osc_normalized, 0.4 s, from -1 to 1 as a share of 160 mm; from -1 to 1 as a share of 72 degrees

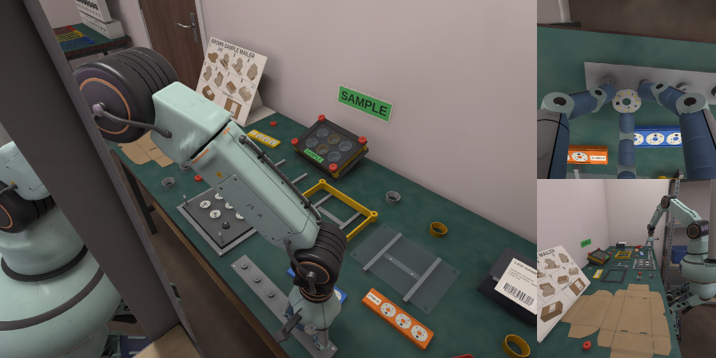R 390 -388 52, 1 0 -100, 19 98 0, 28, tips 0 -22 147, 19 11 147, -19 11 147. Base. Camera 204 -607 694, 32 69 -65, 89 -46 -4

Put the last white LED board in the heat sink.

[-0.085, 0.582, 0.098, -0.001, 0.000, 0.035, 0.82, 0.000, 0.000, 0.000, -0.007, 0.000, -0.004, 0.000, 0.000, 0.000, 0.000, 0.000, 0.000]
